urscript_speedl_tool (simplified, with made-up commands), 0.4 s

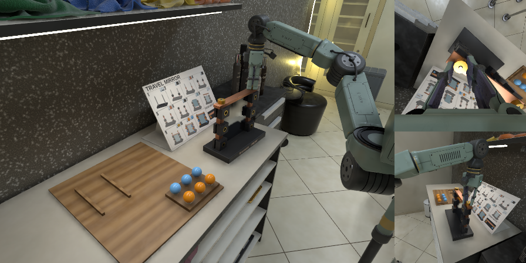R 245 370 1063, 0 100 -1, -8 -1 -100, 27. Base. Camera 625, 1 50 87, 100 -1 0

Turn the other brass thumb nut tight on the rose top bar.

speedl(in_tool([0.000, -0.003, 0.000, -0.01, -0.02, 0.94]), a=5)
rq_move(229)
set_base([0.000, 0.000, 0.000])
